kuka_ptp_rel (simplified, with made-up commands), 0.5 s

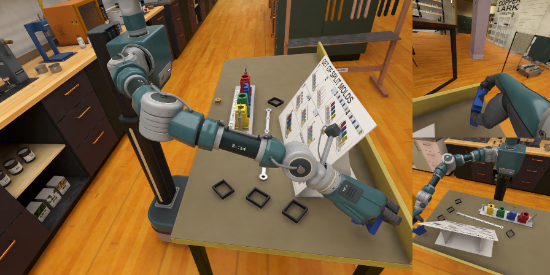R joints 92 50 -114 51 83 -18 63, 777 -449 960, 45 28 -85, 76 -62 20, 49, tips 14 15 124, 24 79 125, 6 79 125, -10 42 56, -22 41 51. Torso joints 690. Base. Camera 551 -836 1481, -27 73 -62, 96 23 -14

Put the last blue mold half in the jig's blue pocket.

PTP_REL {A1 14.50, A2 17.83, A3 -4.70, A4 29.61, A5 -6.10, A6 -4.92, A7 -1.00}
GRIP(34.6)
SET_torso({t1 -3.3})
